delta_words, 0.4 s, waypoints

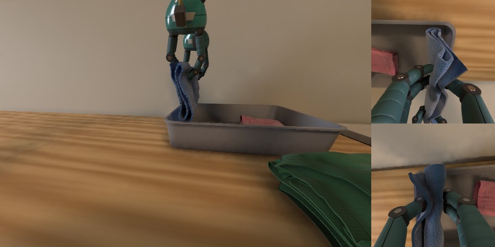R 43 -31 552, 6 93 36, 98 0 -18, 2, tips 0 -10 146, 12 9 148, -12 9 148. L 7 -27 378, 6 93 35, -98 -1 19, 3, tips 0 14 146, 12 -7 148, -12 -6 147. Base. Head -9 17. Camera 180, 0 30 95, 100 0 0

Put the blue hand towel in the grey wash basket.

R right 9 down 62 near 1 tipaway 1 tipleft 4 close 2t500515493i500487494m500488495 L right 8 down 60 near 1 tipaway 1 tipleft 4 close 3t500484493i500512495m500513494 B500500500 E500500
